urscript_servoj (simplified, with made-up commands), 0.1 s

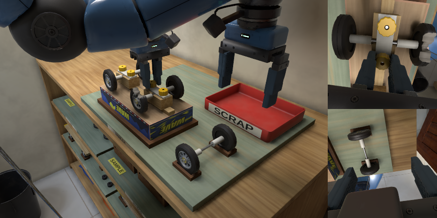R joints 15 25 84 0 -109 -17, 562 -346 1025, 0 0 -100, 4 -100 0, 94. L joints -32 28 65 0 -93 119, 524 -61 950, 0 0 -100, -100 4 0, 25. Torso joints 831. Base. Camera 190 -614 1248, 48 71 -52, 82 -57 -3
right: servoj([0.2652, 0.4366, 1.4619, 0.0037, -1.9007, -0.3001])
right: rq_move(0)
left: servoj([-0.5566, 0.4897, 1.1388, 0.0000, -1.6264, 2.0833])
left: rq_move(188)
set_torso([0.831])
set_base([0.000, 0.000, 0.0000])

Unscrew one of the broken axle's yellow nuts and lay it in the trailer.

right: servoj([0.2648, 0.4376, 1.4600, 0.0036, -1.9003, -0.2997])
left: servoj([-0.5571, 0.4903, 1.1338, -0.0009, -1.6227, 2.5584])
left: rq_move(204)
set_base([0.000, 0.000, -0.0001])
